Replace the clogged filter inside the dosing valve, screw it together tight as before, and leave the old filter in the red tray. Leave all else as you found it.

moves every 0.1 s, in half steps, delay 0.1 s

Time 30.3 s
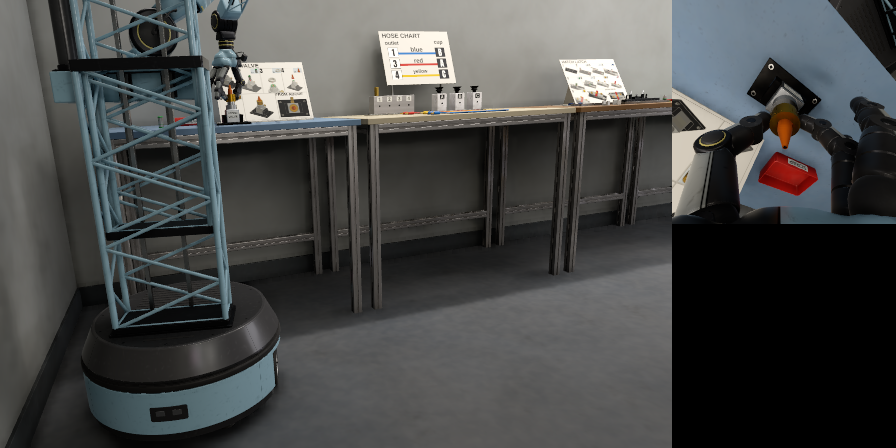C513 R395483764500600500448500414032t500472675i530595676m500528678r470594676e450359678

R498498500502406500500
R498498500500408500500
R498498500500414500500e537548504
R498500500500424500500
R498500500502448500500
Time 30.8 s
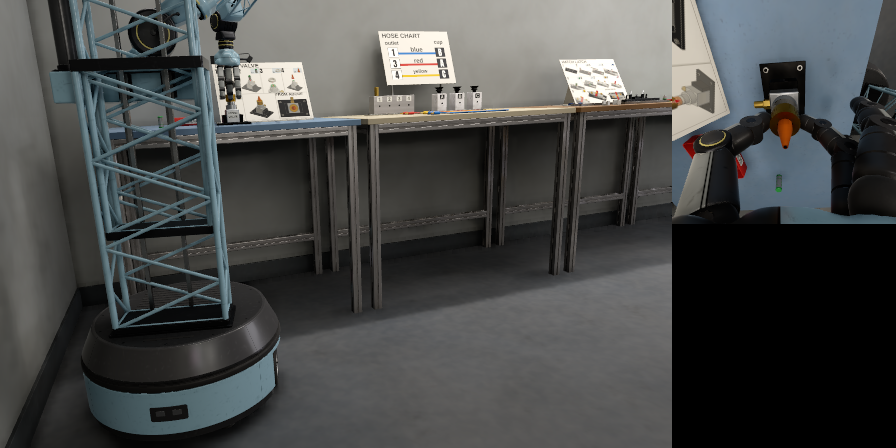C513 R395483764500600500529500404032t500472675i530595676m500528678r470594676e461372679

R498498500500476500500
hold
hold
Rt500527489m500459481
Rt500513496m500479493
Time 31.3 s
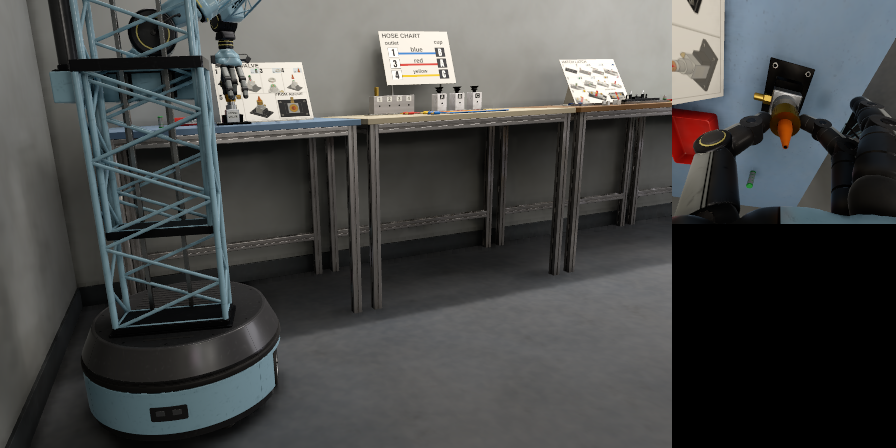C513 R395483764500600500551499414033t500472675i530595676m500528678r470594676e463376680

Rt500499500m500499500
R500500500502502500500m500501500
R500500500t500499500
R500500500500504500500
R500500500500510502500t500498500i500502499m500500499r500502499
R500500500500526502500t500495500m500503500
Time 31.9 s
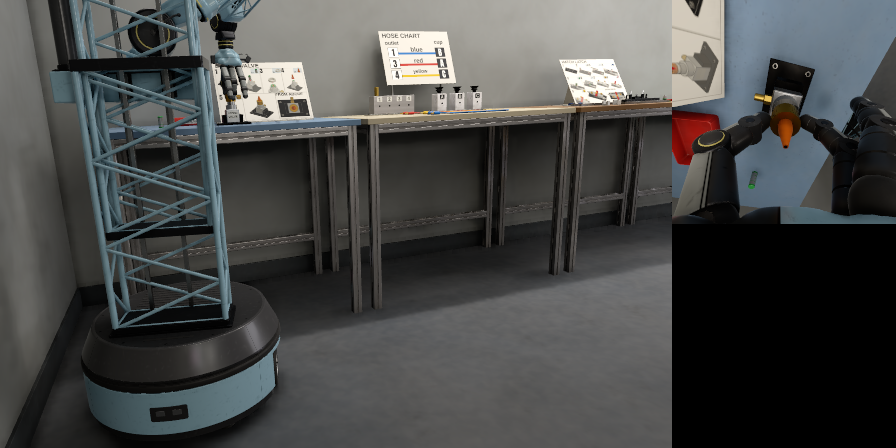C513 R395483764500600500549500413037t500470675i530595676m500531678r470594676e463375679

R500500498500546500500e486480498
R498500500500568500500t500497500i500505498r500505498
R500500500500584500500t500498500i500514492m500501500r500514493
R500498500500592500500i500517490r500517491e461450498
R500498500498594500500i500516490r500519488
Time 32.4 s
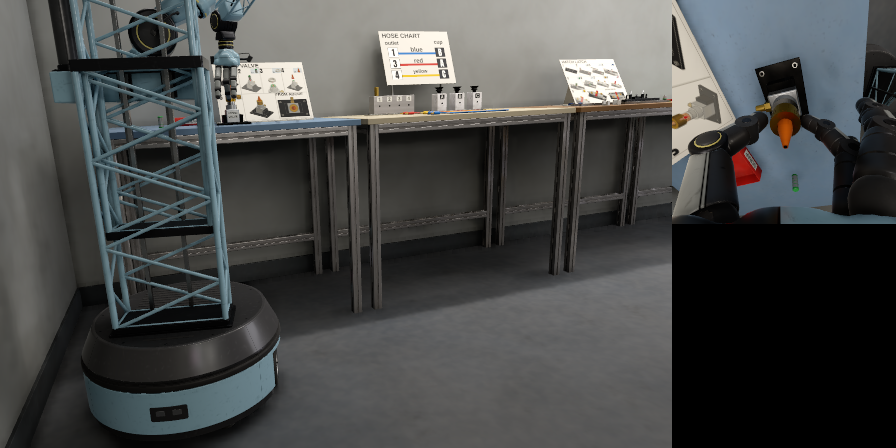C513 R395483764500600501496501400044t500466675i530604671m500533678r470604672e458368679

R500500500498596500500t500499500i500513491r500515489
R500500500500598500500i500510493r500511491e451450496
R500498500500598500500i500509493r500507494
R502498500500598500500
R500498500500598500500e445452499
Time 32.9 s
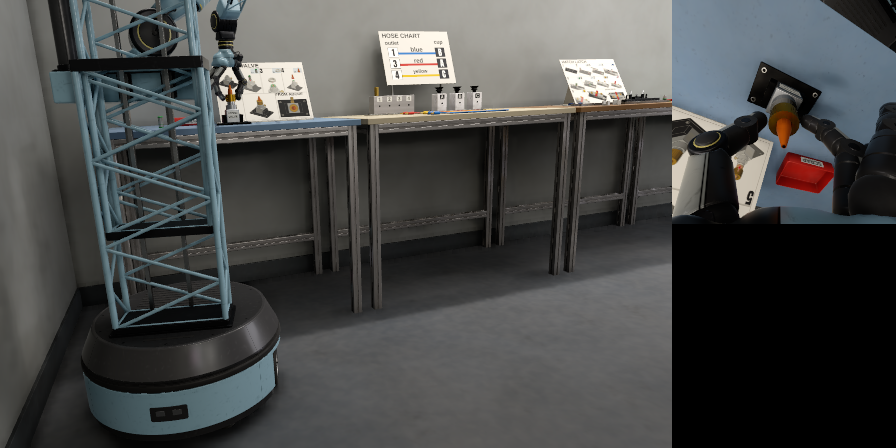C513 R395483764500600500415500447045t500465675i530624658m500533678r470623658e442352679

R500498498500600500500r500501499
R500500498500600502500
R500500500500602500500e441462502
R500500500500602500500
R500498500498602500500
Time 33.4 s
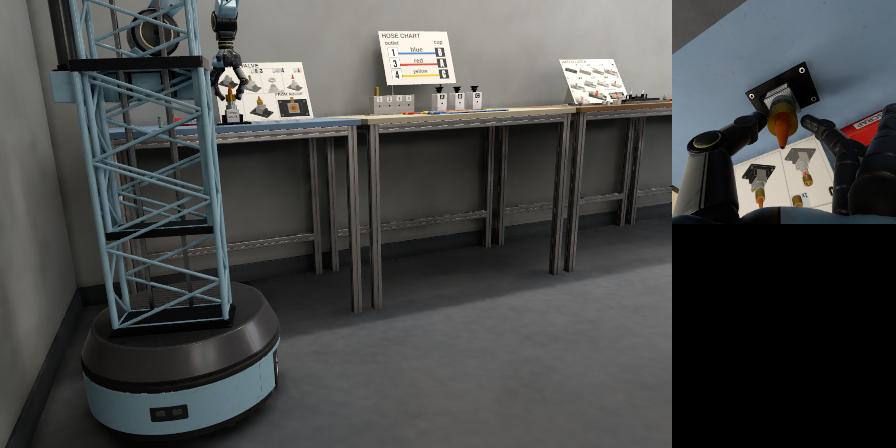C513 R395483764500600500407500536045t500465675i530624657m500533678r470624657e427342679

R500498498500604500500
R500498500500604500500e446474505
R500500500500602500500
R500500500500602502500
R498500498500602500500
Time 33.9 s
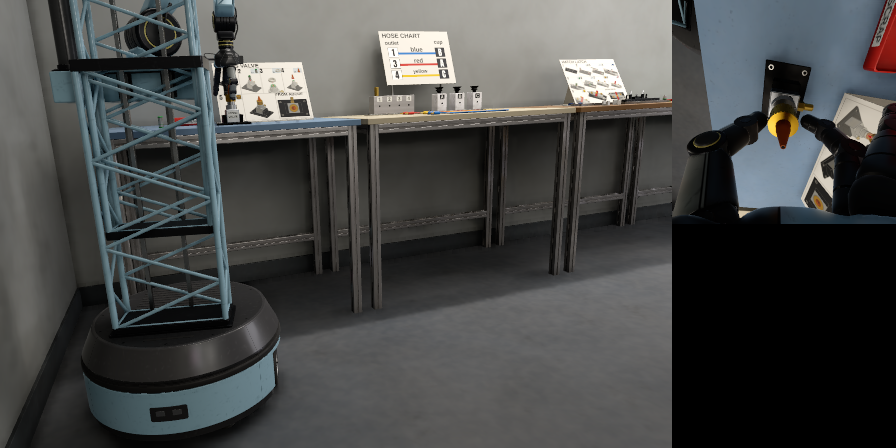C513 R395483764500600500474500597045t500465675i530624657m500533678r470624657e412335681

R498498498500602500500e456486505
R500498500500600500500
R502500500500598500500
R498500500500598500500
R498500500500598500500
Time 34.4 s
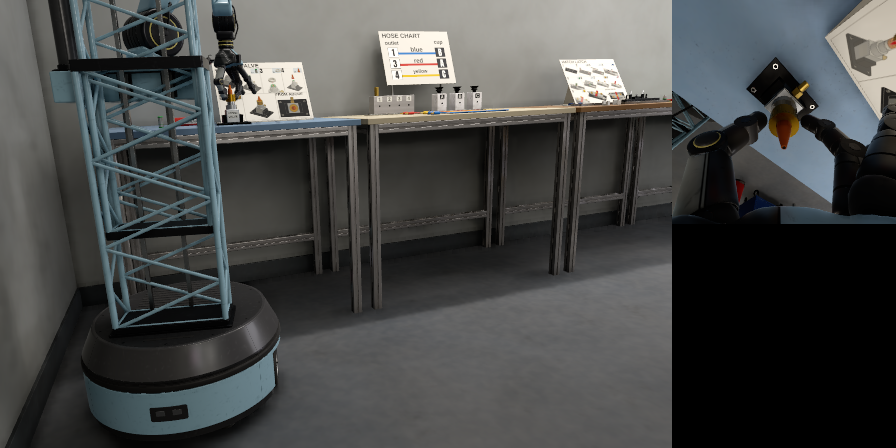C513 R395483764500600500553500585045t500465675i530624657m500533678r470624657e403332682

R500500500498598500500e470494505
R500498500500598500500
R500500500500598500500
R500500500500596500500
R500500500500596500500
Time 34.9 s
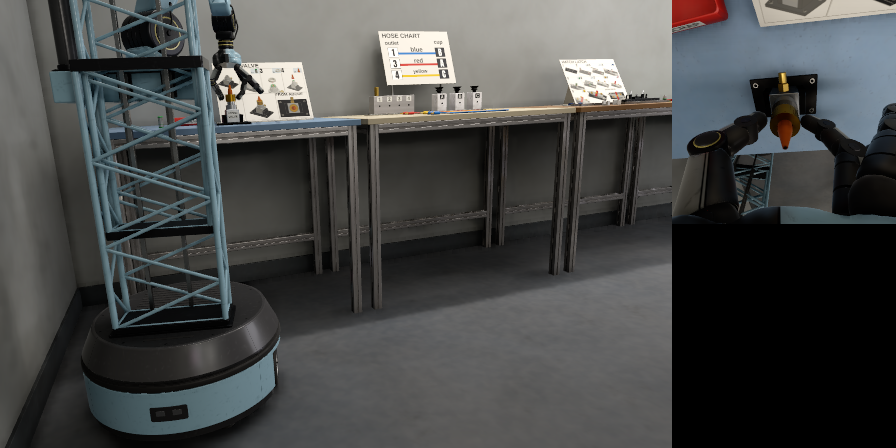C513 R395483764500600500599500511045t500465675i530624657m500533678r470624657e393330684

R500498502500598500500e474496504
R500498500498598500500
R502500500498596500500
R500500500500594500500
R500500500500594498500
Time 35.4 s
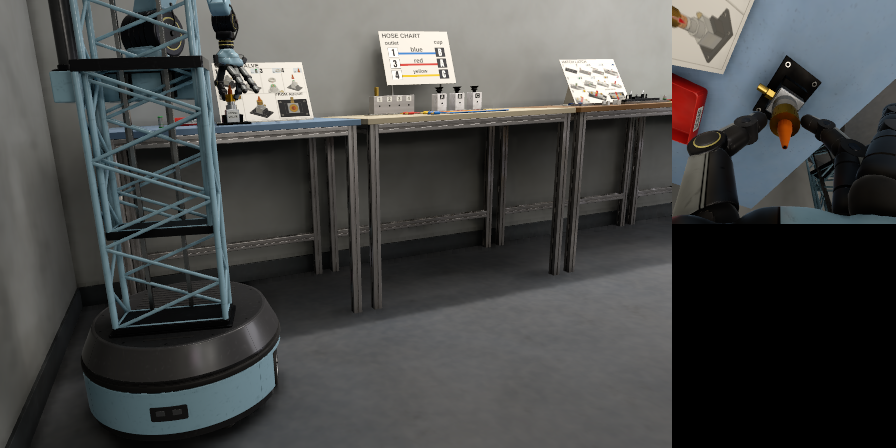C513 R395483764499600500566501424045t500465675i530624657m500533678r470624657e385329685

R500500500500592498500e476500504
R500500502500584500500
R500500500500570500500
R500498500500542500500
R500500500498516500500
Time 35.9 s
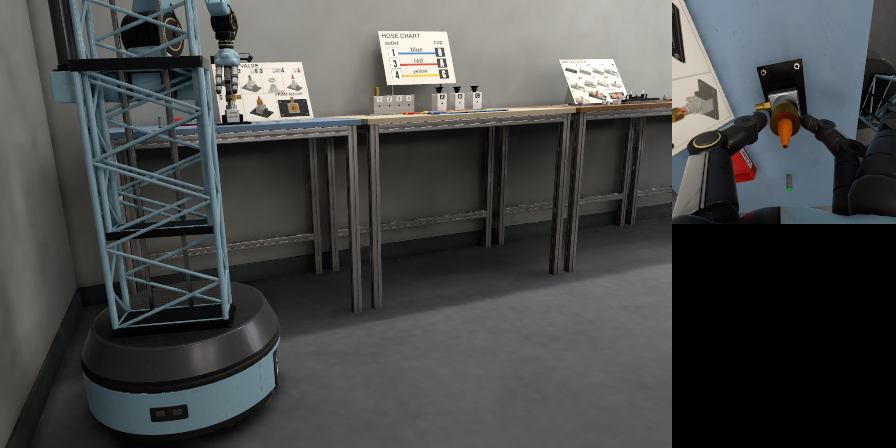C513 R395483764500600501504501400045t500465675i530624657m500533678r470624657e379329686

hold
hold
Rt500501500m500499500
Rt500504500m500496500
R500500500502498500500m500495500e488498502
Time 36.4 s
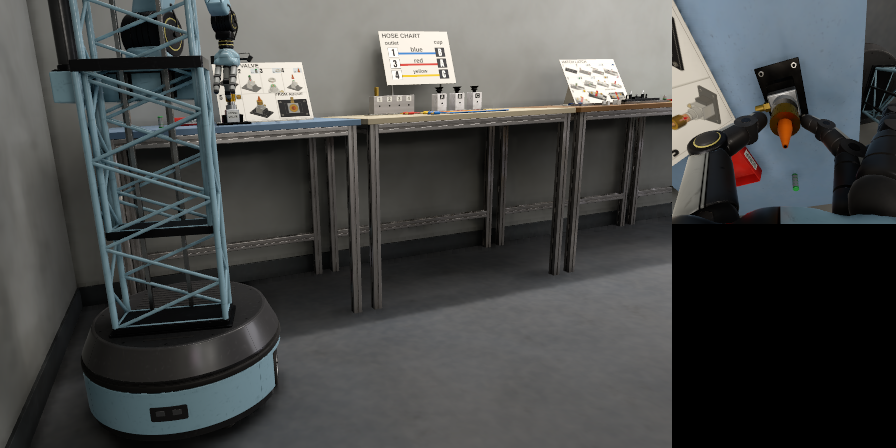C513 R395483764500600500503500400044t500466675i530624657m500533678r470624657e379329686

Rt500504500e484498503
R498500500500498500500t500504500m500501500
R500500500500498500500t500504500m500501500
R502500500500492500500t500504500
R500500500500484500500t500499501m500499500
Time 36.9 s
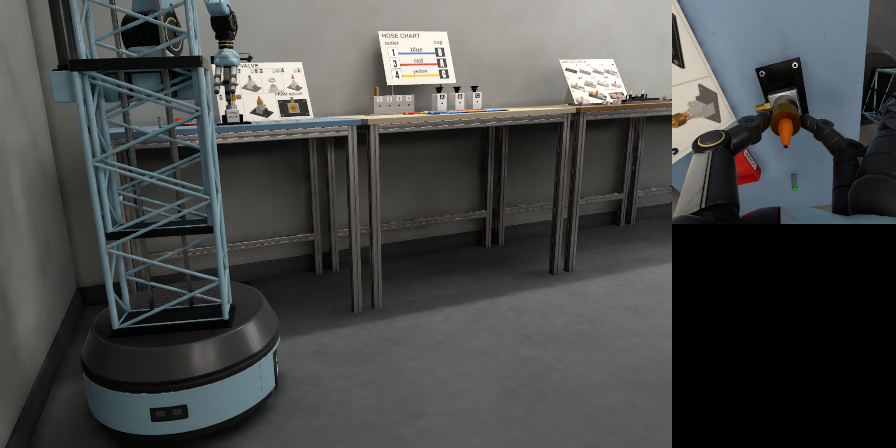C513 R395483764500600500505500400038t500470676i530624657m500532678r470624657e377329687

R500500500500466500500t500510497i500497503m500482495r500497503
R500500500500446500500t500520492i500493506m500467487r500494505
R500498500500426500500t500528488m500456480r500493506
R500498500500412500500i500492506m500458480r500492506
R500498500502406500500t500528488i500492506m500458480r500492506
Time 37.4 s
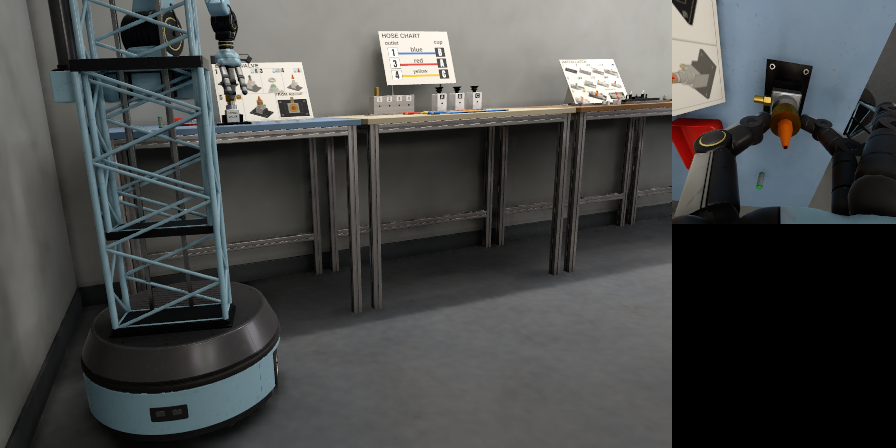C513 R395483764500600500556500417032t500473675i530617663m500528677r470618662e381329686

R500498500502404500500t500527489i500492506r500492506e531502491
R500498500500404500500i500492505r500492505
R500498500500406500500i500492505r500492505
R500498502500406500500i500493504r500492505
R500498502502404502500i500492505r500492505
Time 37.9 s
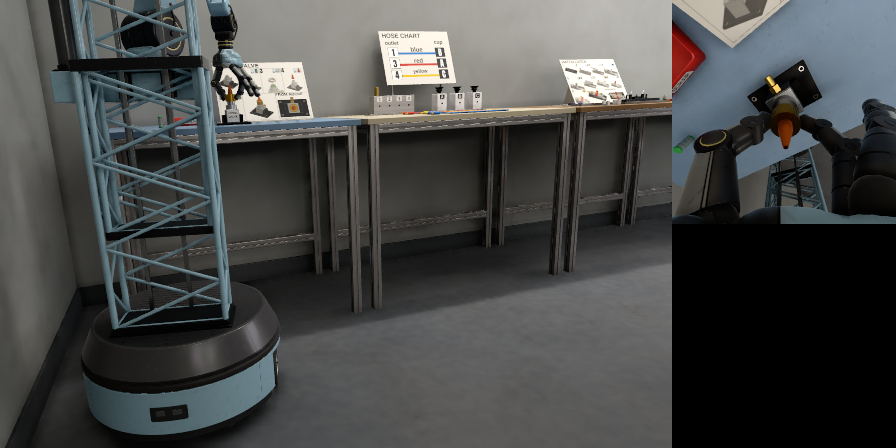C513 R395483764501600500598499481032t500473675i530607670m500528677r470607670e387329685

R500498502502404502500i500493504r500492504e535502492
R500498502502404502500r500492504
R500498502500404500500
R500498502500404500500
R499498504500402500500
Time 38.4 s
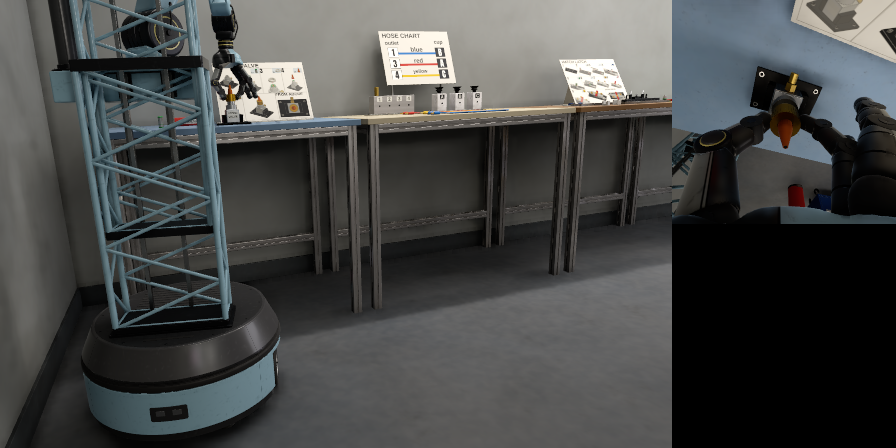C513 R395483763500600500578500563032t500473675i530599675m500528677r470597675e394330683

R499498504500402502500i500498500r500498501e541510493
R498498502500400502500
R498498502500400500500i500498501
R496498503502400500500i500497501e542512495
R496498503500400500500
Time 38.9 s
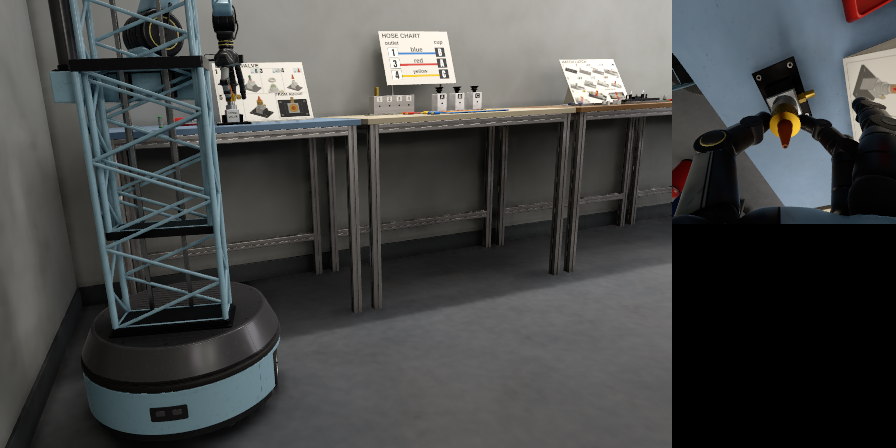C513 R395483763501600500490500600032t500473675i530597676m500528677r470595676e406333681

R496498503500400502500
R496498503500400500500
R496498503500398502500e554522493
R496498503500396500500
R496498503500396500500e562528494
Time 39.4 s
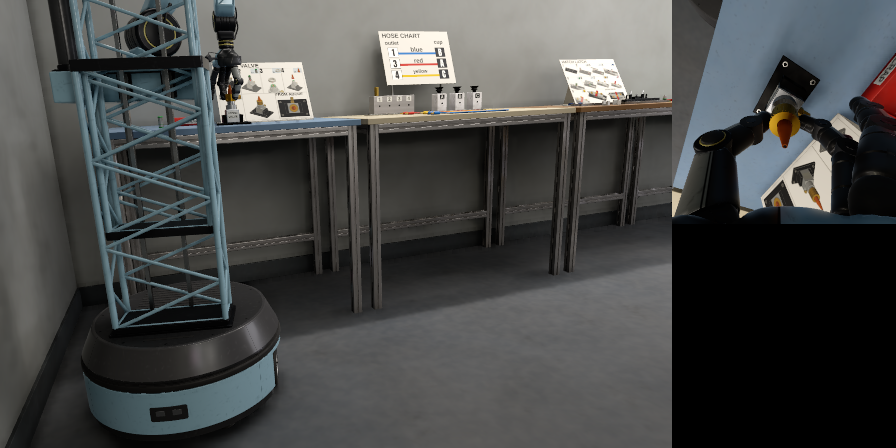C513 R395483764500600500415500553032t500472675i530594676m500528677r470595676e418337680

R496498501500396500500
R496498501500396502500
R496496501500398502500
R496496501500400500500e562538496
R496496501500400500500
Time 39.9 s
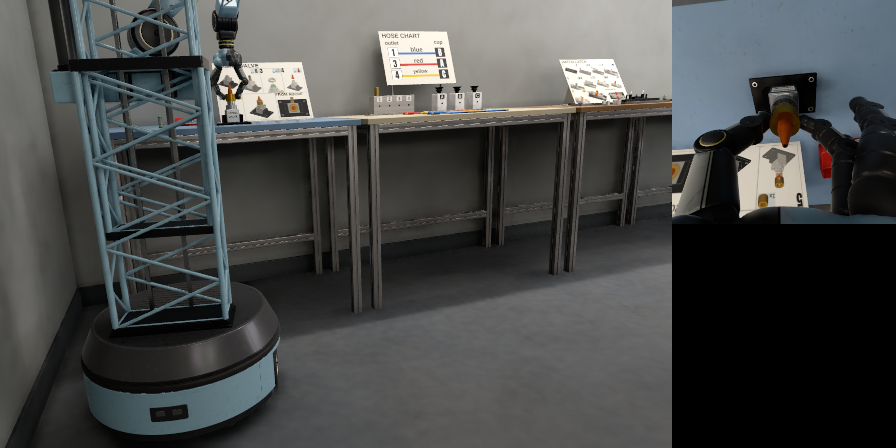C513 R395483764500600500404500472032t500472675i530594676m500528677r470595676e431344679

R496494501500400500500
R496494501500400500500
R496494501500400500500e560550498
R498494500500402502500
R498492500500404502500
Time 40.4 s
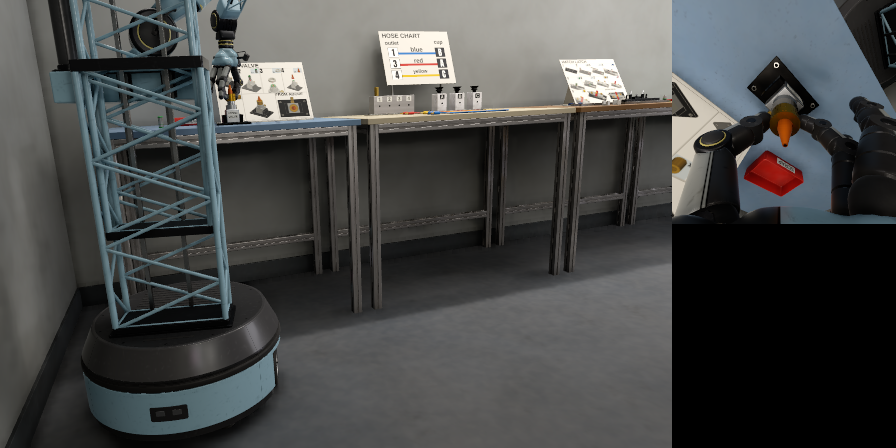C513 R395483764500600500463500407032t500472675i530594676m500528677r470595676e446356678

R498492500502414500500e553556499
R498492500502432500500e547552500
R498492500500448500500e533538501
R498498498500470500500e514520502
R498502498500488500500
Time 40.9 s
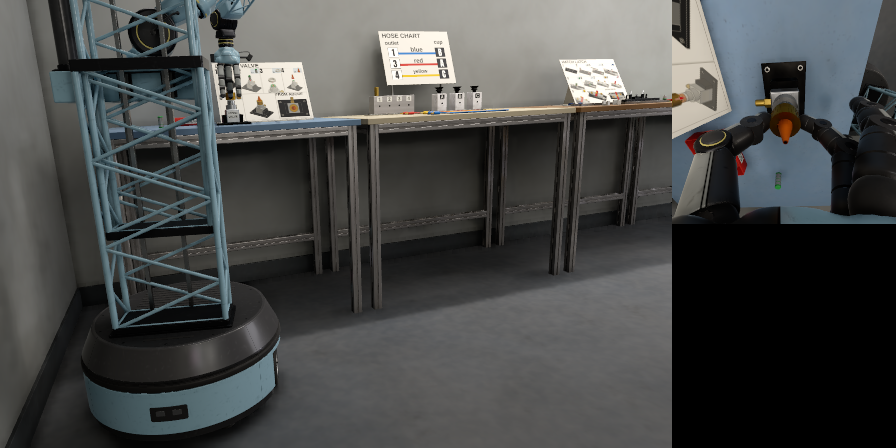C513 R394482764500600500528500404032t500473675i530594676m500528677r470595676e459369678

hold
R500498500
hold
R500490500
R500480498
R500468500
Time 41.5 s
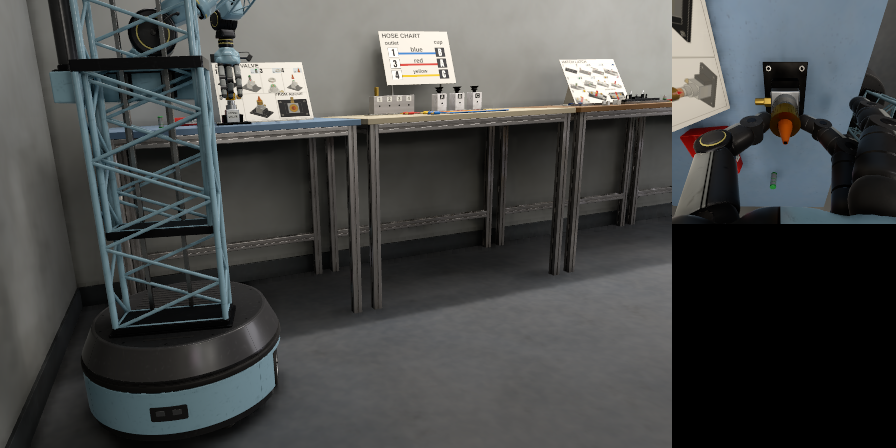C513 R395481764500600500528500404032t500473675i530594676m500528677r470595676e459369678

R500456500
R500438500500502500500
R500426498500504500500
R501428496500508500500e489474473
R505438495498512500500
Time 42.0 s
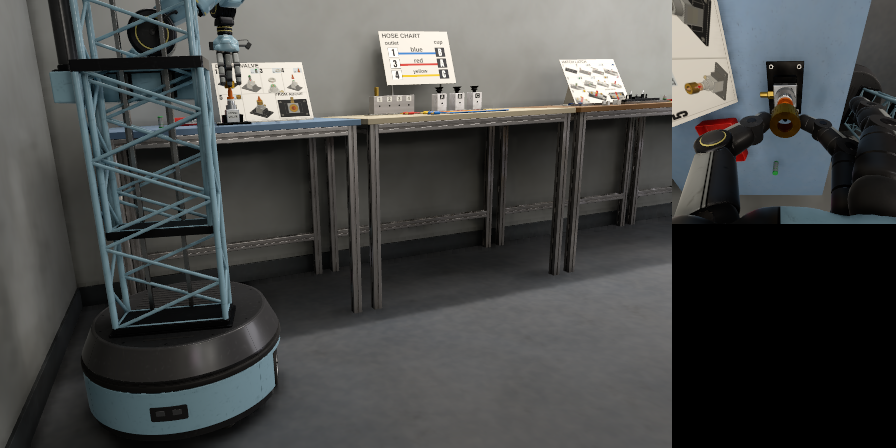C513 R395468764500600501527501404032t500473675i530594676m500528677r470595676e457363673

R515458491498516500500
R522478484500518500500
R532504474500524500500
R539526467500528500500
R547546464498532500500
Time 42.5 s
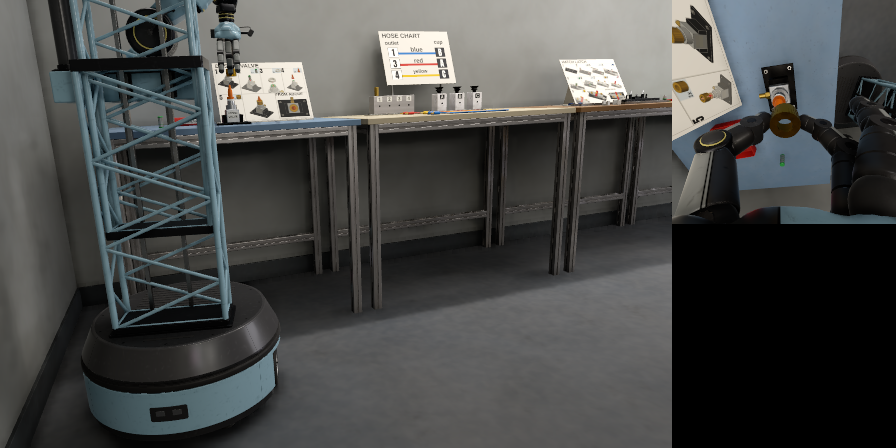C513 R399460760500600501512501401032t500473675i530594676m500528677r470595676e455358664

R549554463498536500500
R549558463500538500500
R547562464500538500500
R543564466500538500500e505502481
R538568471500538500500e505504491
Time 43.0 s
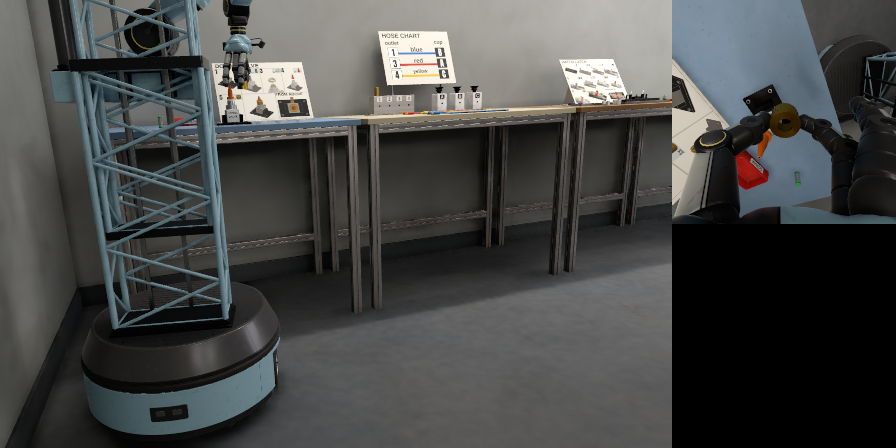C513 R412476750499600500476500403032t500473675i530594676m500528677r470595676e457357655

R531570477500536498500e503504504
R525572480500536498500e502506514
R520574484500536500500
R514572487500534500500
R507562495500526500500
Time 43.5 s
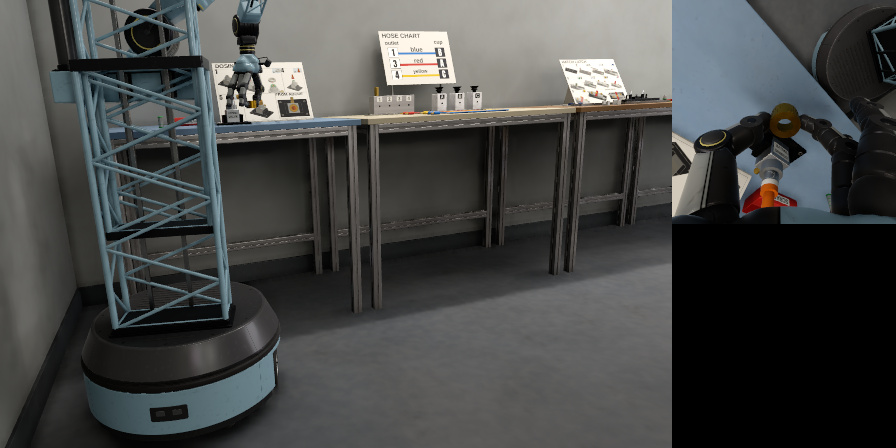C513 R419495744499600500446500416032t500473675i530594676m500528677r470595676e458360659

R502550498500518498500
R502534498500510498500
R500522498500506500500e506512513
R500514500e509512507
R500510500
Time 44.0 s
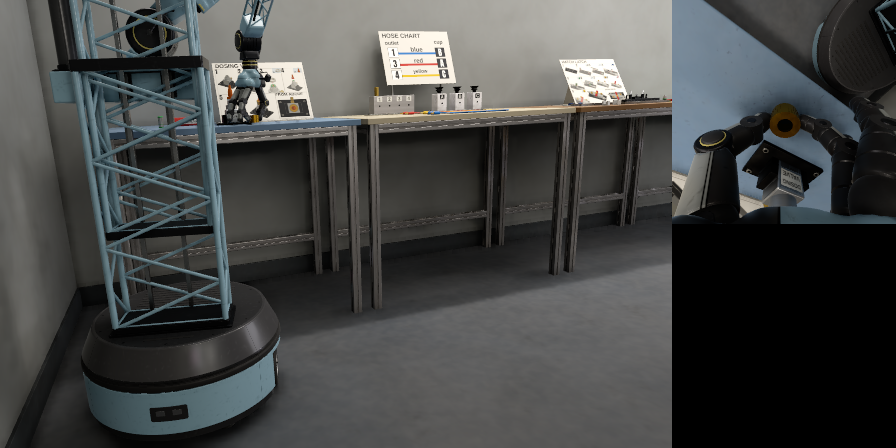C513 R420505744500600500436500423032t500473675i530594676m500528677r470595676e459362664

hold
R498502500
R500502500
hold
hold
R500502500t500514495m500477492
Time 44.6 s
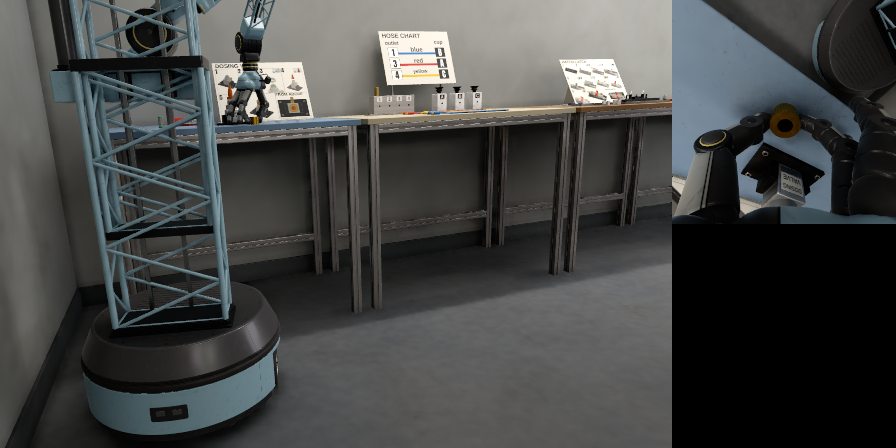C513 R420506744500600500436500423034t500472675i530594676m500529678r470595676e460363665

Rt500501500m500499500
Rt500499500m500501500
hold
Rt500499500
R500498500m500500499
R500490500t500495500i500502499m500504500r500502499
R500478500t500493500i500515492m500505500r500516492
R500460500t500493500i500517491m500505500r500520489
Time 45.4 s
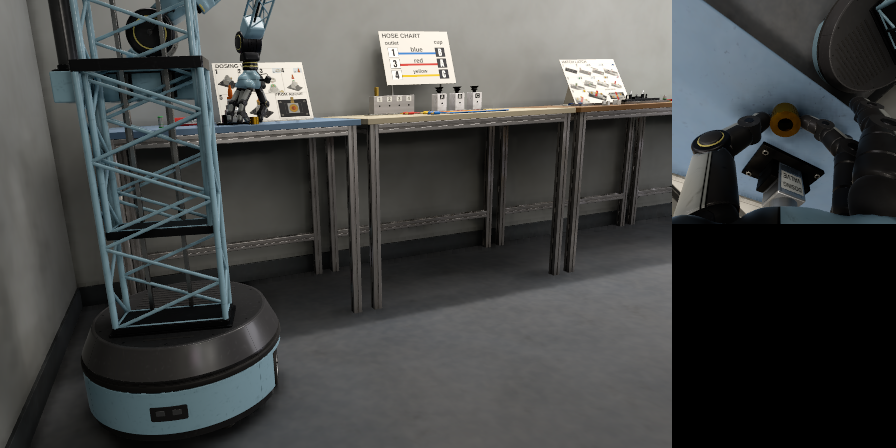C513 R420505744500600500436500423040t500469675i530595676m500532677r470595676e459363664

R498444500t500496500i500521488m500502500r500518489
R492434503i500517488r500512492e482472468
R486432511i500513490m500499501r500510492e482474475
R479436518r500509493e480476487
R471440523500500500500i500504496r500505496e478478500
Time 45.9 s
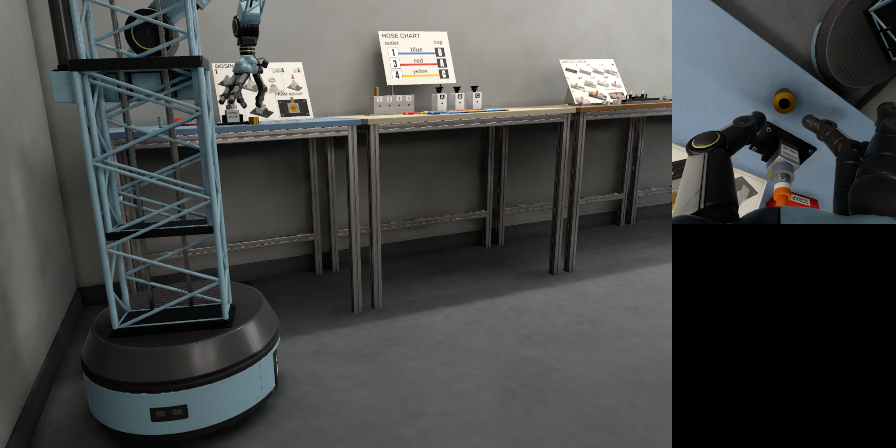C513 R417488746500600500436500423048t500463675i530622659m500535678r470620661e454355657

R459444531i500502498r500505496e478482514
R450448539e476484524
R443448544e475486533
R441448545
R446450542
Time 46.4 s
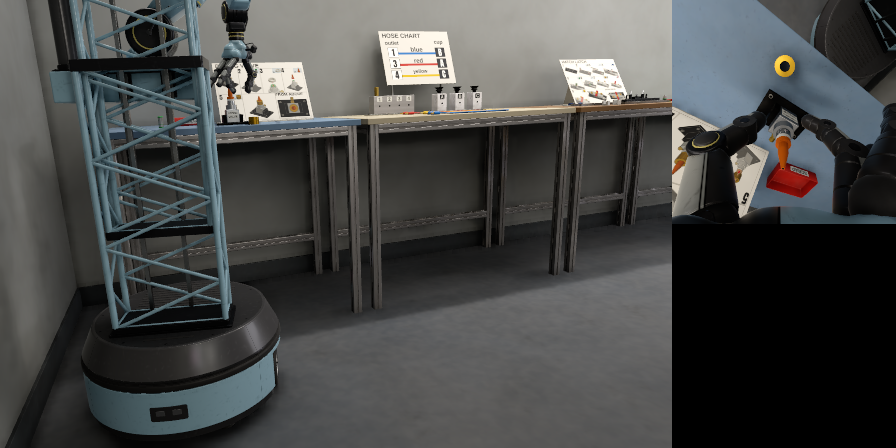C513 R406476755500600500436500424048t500463675i530624657m500535678r470624657e449351661

R453458536
R462466529
R470476525
R478496516
R488514510
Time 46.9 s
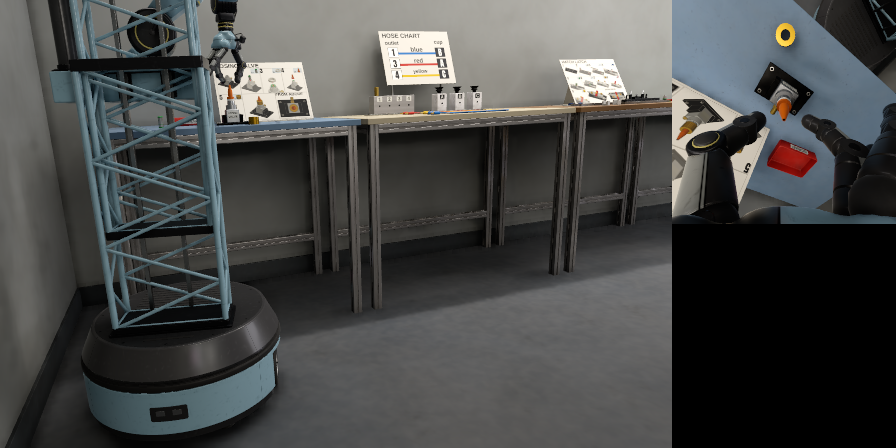C513 R395467763500600500436500424048t500463675i530624657m500535678r470625657e442348670

R495524505
R498526502
R500520500
R500514500
hold
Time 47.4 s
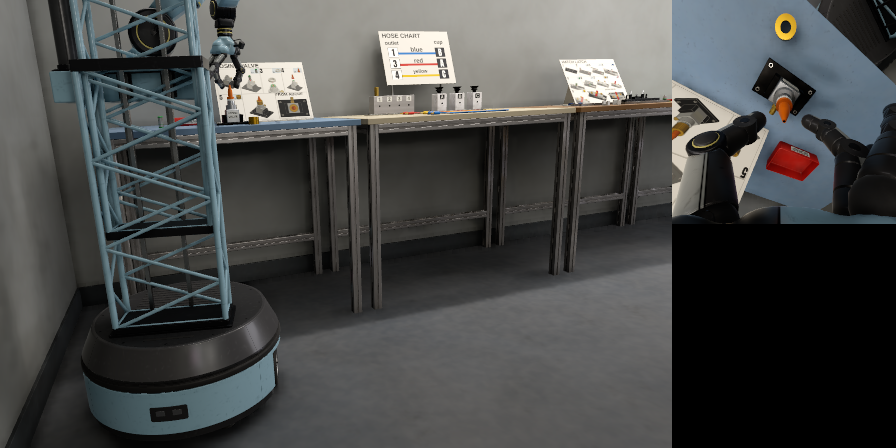C513 R395472764500600500436500423048t500463675i530624657m500535678r470625657e443350673

hold
R500500498
hold
hold
hold
R502512500t500503501m500496500
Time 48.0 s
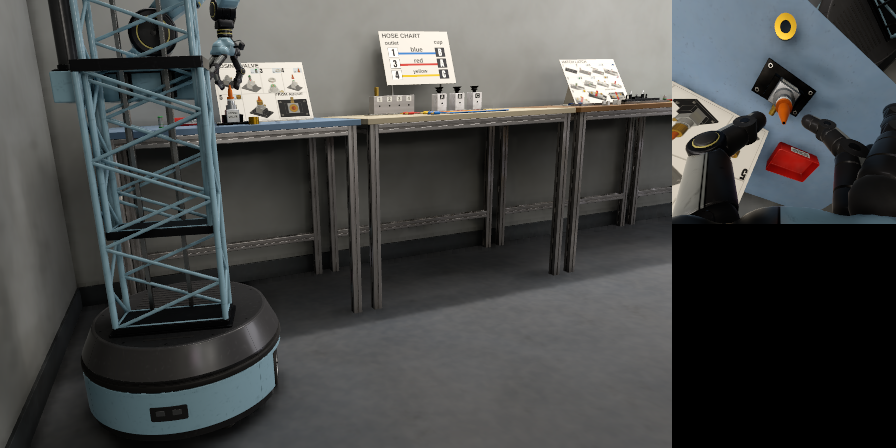C513 R395473764500600500436500423048t500463675i530624657m500535678r470625657e443350673

R502522498t500504501m500494500
R500528498e510514512
R500524500t500505500m500494500
R500518500t500506500m500494500
R500510500t500506500m500494500
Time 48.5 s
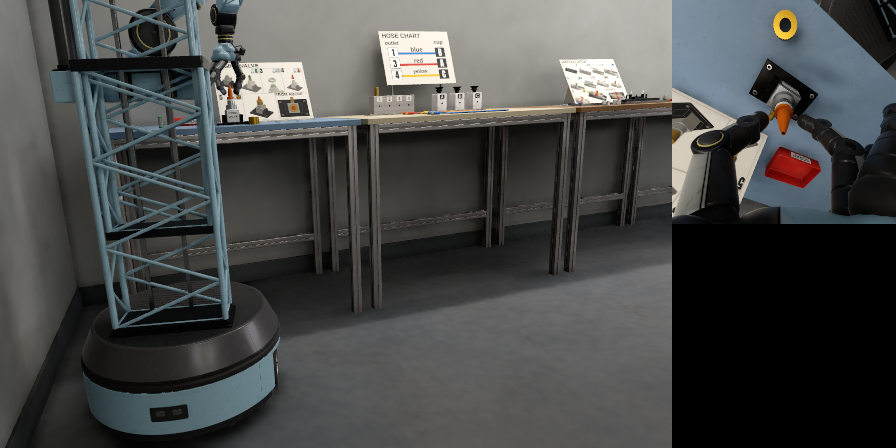C513 R395478764500600500436500424037t500468676i530624657m500528678r470625657e445353675

Rt500506500m500494500
R500502500t500506500m500494500
Rt500506500m500494500
R500500500t500506500m500494500
Rt500506500m500494500
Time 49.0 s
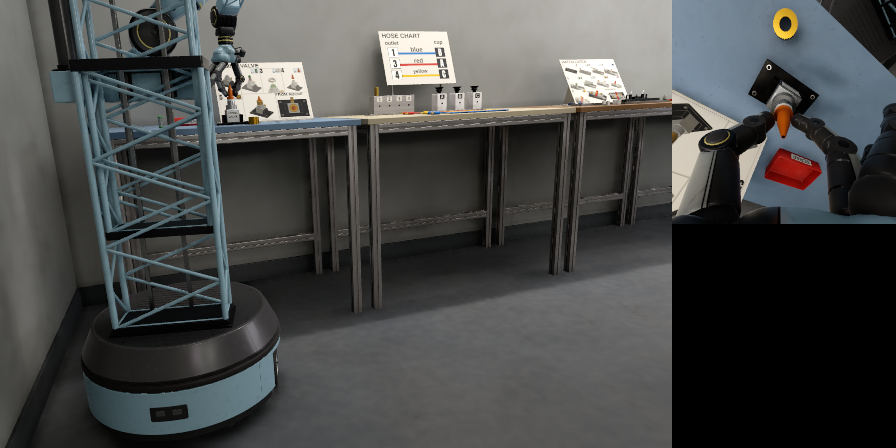C513 R395479764500600500436500423019t500476676i530624657m500519678r470625657e445353676

Rt500506500m500494500
Rt500503499m500496498r500499500
Rt500505497i500496504m500490495r500496504
Rt500509496i500493506m500485493r500493506
Ri500493506m500485494r500492506
Rt500510496i500492506m500485494r500490508
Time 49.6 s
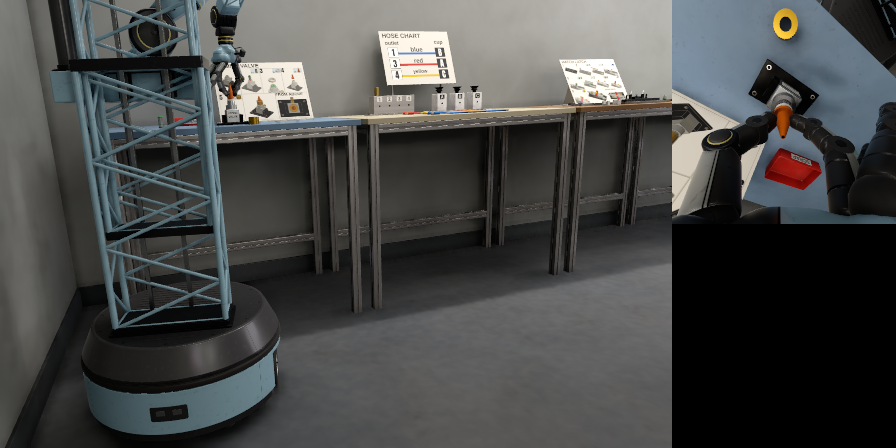C513 R395479764500600500436500423013t500480676i530620661m500516678r470620661e445353676

R500498500i500492506r500493505
R500494500i500492506r500496502
R500486500t500509497i500492505
R504474501i500492505r500501499
R513466504i500492505
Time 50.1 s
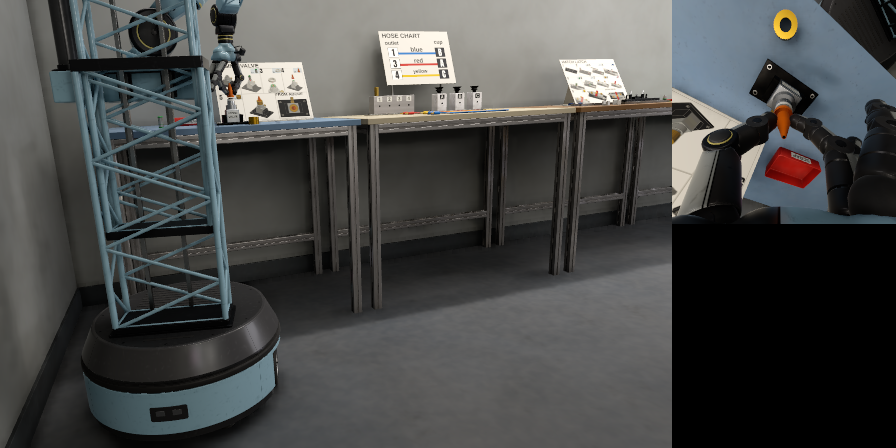C513 R395477764500600500436500423013t500480675i530608669m500516678r470604673e445352675

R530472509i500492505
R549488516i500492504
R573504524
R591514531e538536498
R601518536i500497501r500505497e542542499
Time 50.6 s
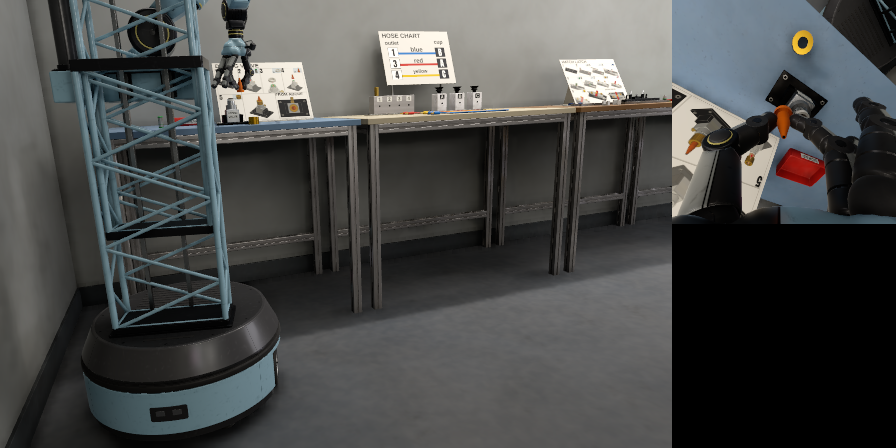C513 R410474769500600500436500423013t500480676i530597675m500516678r470603673e450355672

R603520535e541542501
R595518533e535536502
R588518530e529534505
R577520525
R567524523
